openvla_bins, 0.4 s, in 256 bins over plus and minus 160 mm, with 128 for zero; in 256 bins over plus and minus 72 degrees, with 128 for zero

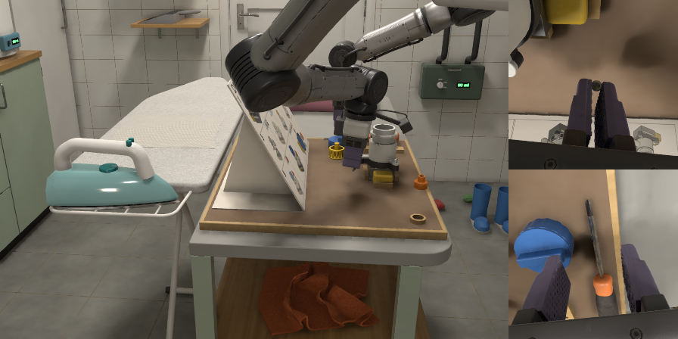R 237 -137 1499, 1 93 37, 11 -37 92, 50. L 217 -20 1211, -8 91 41, -27 37 -89, 8. Base. Camera 523, -1 -93 -38

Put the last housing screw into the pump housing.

128 128 128 128 128 128 136 131 108 149 126 105 74 1 128 128 128
